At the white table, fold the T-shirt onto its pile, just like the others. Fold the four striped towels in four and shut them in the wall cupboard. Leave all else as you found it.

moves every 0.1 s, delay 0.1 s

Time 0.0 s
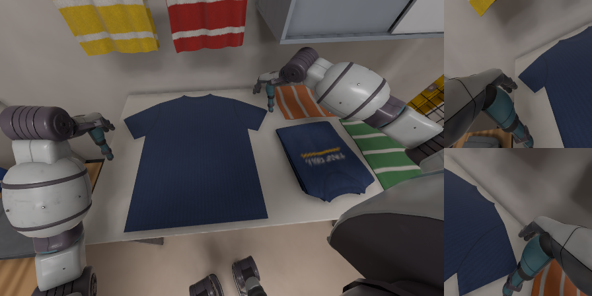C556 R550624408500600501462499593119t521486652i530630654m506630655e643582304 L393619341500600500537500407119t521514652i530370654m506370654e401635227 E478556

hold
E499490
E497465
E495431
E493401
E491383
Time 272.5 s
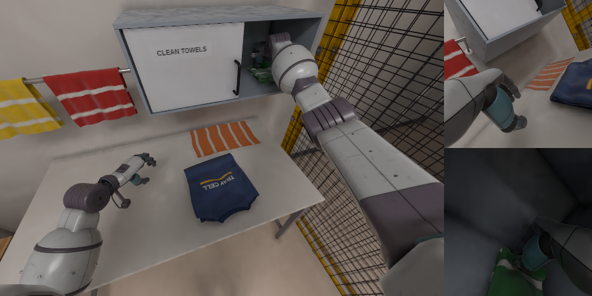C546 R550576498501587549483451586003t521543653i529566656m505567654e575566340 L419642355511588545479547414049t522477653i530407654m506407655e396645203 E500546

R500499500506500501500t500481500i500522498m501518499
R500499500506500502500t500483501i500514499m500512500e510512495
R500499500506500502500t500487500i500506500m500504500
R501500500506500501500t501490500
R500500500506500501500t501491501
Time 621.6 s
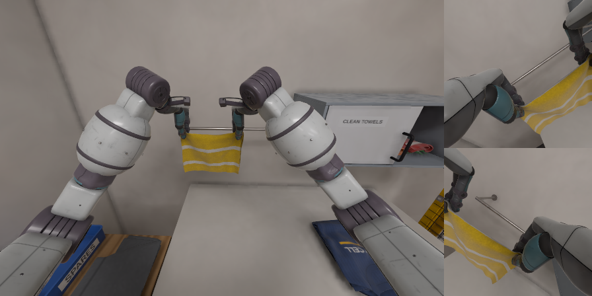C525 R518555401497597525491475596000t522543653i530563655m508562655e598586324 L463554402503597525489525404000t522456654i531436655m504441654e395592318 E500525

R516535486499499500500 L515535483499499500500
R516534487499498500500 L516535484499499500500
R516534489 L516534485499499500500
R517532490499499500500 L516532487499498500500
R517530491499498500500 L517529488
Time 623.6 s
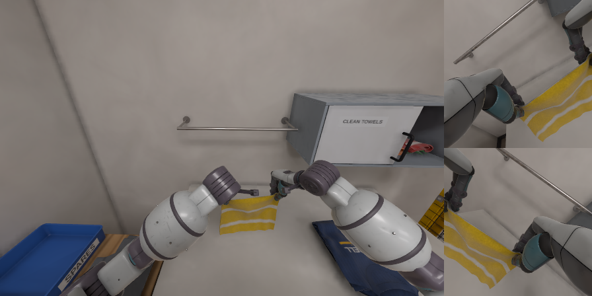C525 R561617386495598520477479595000t522543653i530563655m508562655e639614270 L507617378499598520503520402000t522456654i531436655m504441654e416628302 E500525

R509508500 L509508499
R502504500
hold
hold
hold
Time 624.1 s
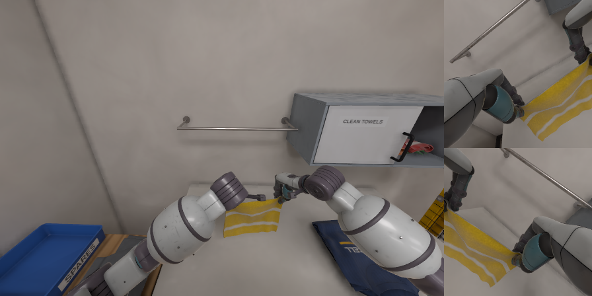C525 R564619385495598520477479595000t522543653i530563655m508562655e641614267 L509619378499598521503521402000t522456654i531436655m504441654e418629302 E500525

hold
hold
hold
hold
hold
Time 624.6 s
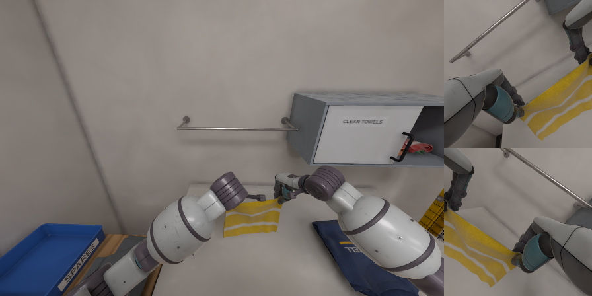C525 R564619385495598520477479595000t522543653i530563655m508561655e640614267 L509619378499598521503521402000t522456654i531436655m504441654e418629302 E500525

hold
hold
hold
R500500500500499500500
hold
hold
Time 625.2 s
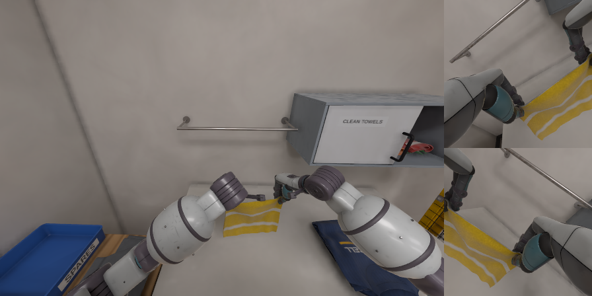C525 R564619385495598520476479595000t522543653i530563655m508561655e641614267 L509619378499598521503521402000t522456654i531436655m504441654e418629302 E500525

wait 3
B500499500
B499497502
B498495504
L501500499 B496492505
B495488506
B494485508
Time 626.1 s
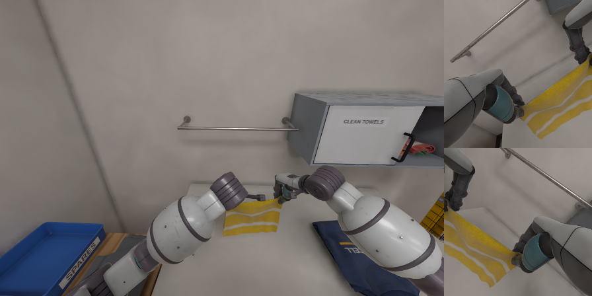C525 R564619385495598520476480595000t523543653i530563655m508561655e642614267 L509619378499598521503521402000t522456654i531436655m504441654e419629301 E500525

B493483510
B492481512
B492478514
B491476515
B490474516
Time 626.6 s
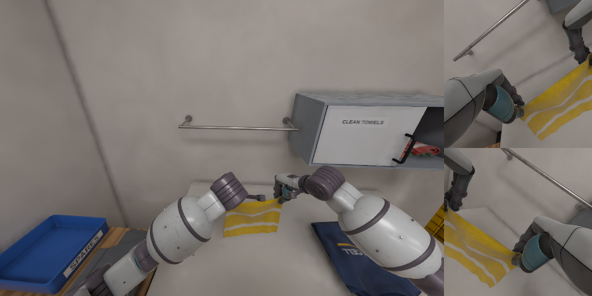C525 R564619385495598520476479595000t523543653i530563655m508561655e641614267 L509619378499598521503521402000t522456654i531436655m504441654e418629302 E500525

L501500500 B489472517
B488469518
B487467519
B486466520
B486465521
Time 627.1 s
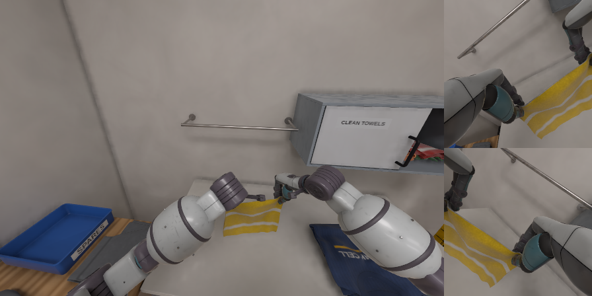C525 R564619385495598520476479595000t523543653i530563655m508561655e641614267 L509619378499598521503521402000t522456654i531436655m504441654e418629302 E500525

B486463522
B486462523
B485461524
B485461524
B485460524
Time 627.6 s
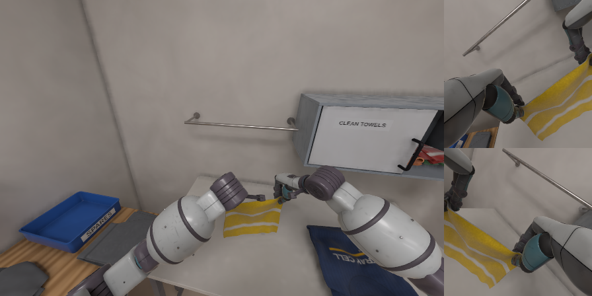C525 R564619385495598520476479595000t523543653i530564655m508561655e641614267 L509619378499598521503521402000t521456654i531436655m504441654e418629302 E500525

B484460524
B484460524
B485460524
B485460524
B485460524
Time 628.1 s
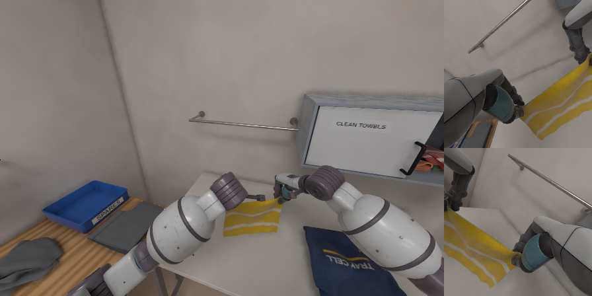C525 R564619385495598520476479595000t523543653i530564655m508561655e641614268 L509619378499598521503521402000t521456654i531436655m504440654e418629302 E500525

B485461524
B485462523
B485463522
Lm503510495 B486464521
B487466520
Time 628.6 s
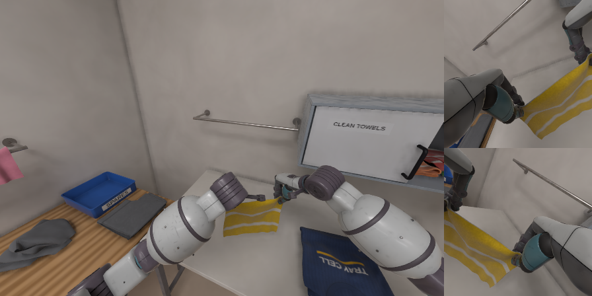C525 R564619385495598520476479595000t523543653i530564655m508561655e641614268 L509619378499598521503521402000t521456654i531437655m505440654e418629302 E500525

B488468519
B488470519
B489472518
B490474516
Lm500511494 B490476514
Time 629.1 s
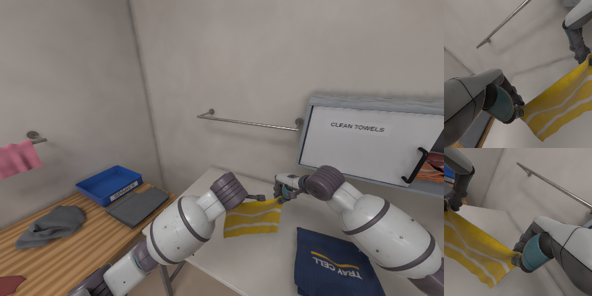C525 R564619385495598520476479595000t523543653i530564655m508561655e641614268 L509619378499598521503521402000t521456654i531437655m507440655e418629302 E500525

B491478513
B492480512
B493483510
B494486508
B496489507
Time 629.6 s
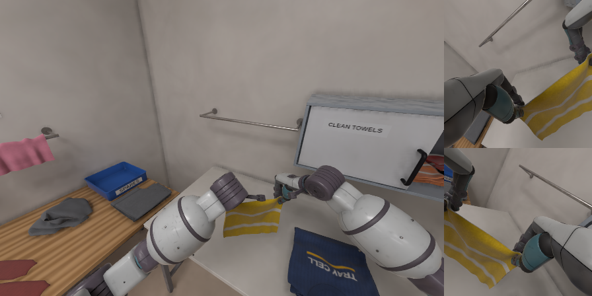C525 R564619385495598520476479595000t523543653i530564655m508561655e641614267 L509619378499598521503521402000t521456654i531437655m504441654e418629302 E500525

B497491505
B498494503
B499497502
hold
hold
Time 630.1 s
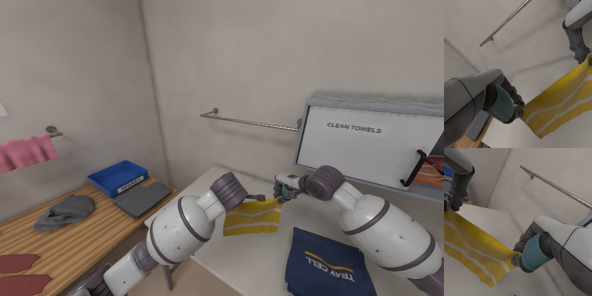C525 R564619385495598520476479595000t523543653i530564655m508561655e640614267 L509619378499598521503521402000t521456654i531437655m504441654e417629302 E500525

hold
hold
hold
hold
E500505
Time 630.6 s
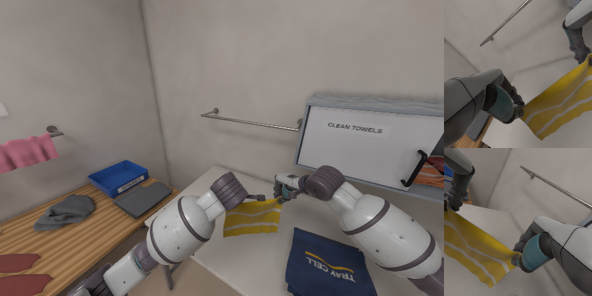C525 R564619385495598520476479595000t523543653i530564655m508561655e640614267 L509619378499598521503521402000t521456654i531437655m504441654e418629302 E500525

E500526
E500555
E500578
E500582
E500563
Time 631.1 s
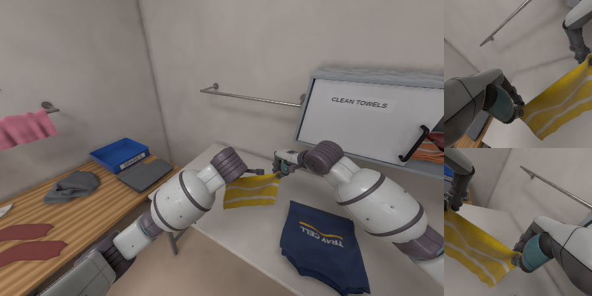C538 R564614388495598520476479595000t523543653i530564655m508561655e641609270 L509614380499598521503521402000t521456654i531437655m504441654e418624304 E500538

hold
hold
hold
hold
hold
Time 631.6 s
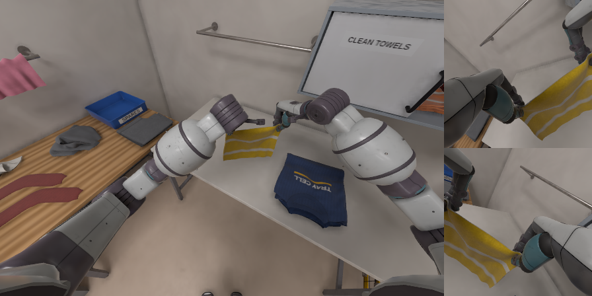C548 R564611390495598520476479595000t523543653i530564655m508561655e641606272 L509611382499598521503521402000t521456654i531437655m504441654e418621307 E500548

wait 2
R497503499 L497502499
R495506499 L495506498
R491511499 L491512497500499500500
R488515500500499500500 L489515498
R489519502 L490518501
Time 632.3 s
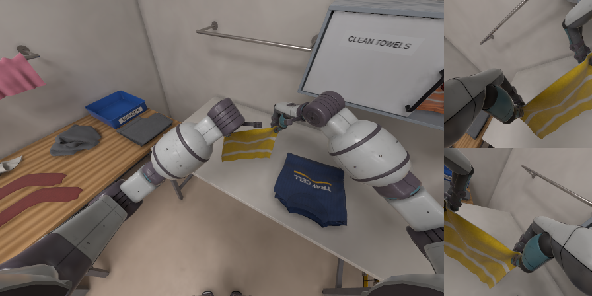C548 R560615390495598520476480595000t523543653i530564655m508560655e638608272 L506615382499598521504521402000t521456654i531437655m504441654e414623303 E500548

R493520505 L492520504
R496521508 L496522507500499500500
R498521510 L499521510
R499519513501500500500 L499518513e496501497
R499515515 L498515516501500500500
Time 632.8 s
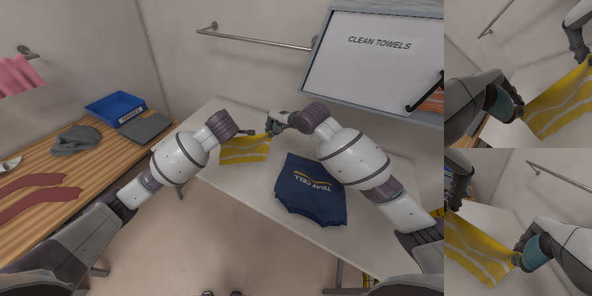C548 R558627395495598520475479595000t523543653i530564655m508560655e634613272 L503627387498598521505521402000t521456654i531437655m504441654e411625299 E500548

R497511518 L497511519
R496510521501500500500 L496510520501500499500
R497509522502500500500 L496509522502500499500
R497509522 L496509522
R497508522 L496508522
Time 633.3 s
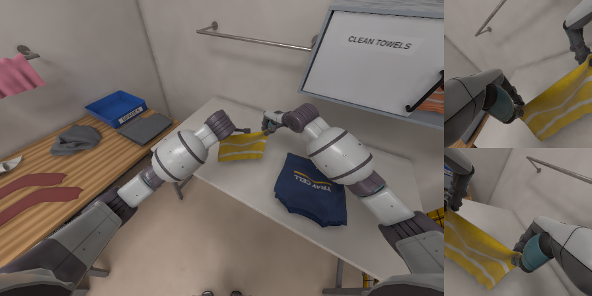C548 R556632406495598521476478594000t523543653i530564655m508560655e628616278 L502632397499598522505522403000t521456654i531437655m504441654e412625300 E500548

R496507522502500501500 L497507522501500500500e499495505
R497508522 L497508522
R497509521 L496508521502500500500
R497508521 L497508520
R497508520502500500500 L497508520
